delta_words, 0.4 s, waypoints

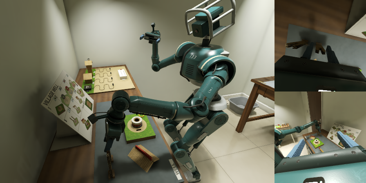R 80 161 1073, -33 7 -94, -93 -20 31, 110. L -133 462 407, -33 94 -8, -23 0 97, 43. Base. Camera 1409, -1 48 88, 100 2 0

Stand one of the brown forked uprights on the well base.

L right 0 cw 1 close 21 B500500500
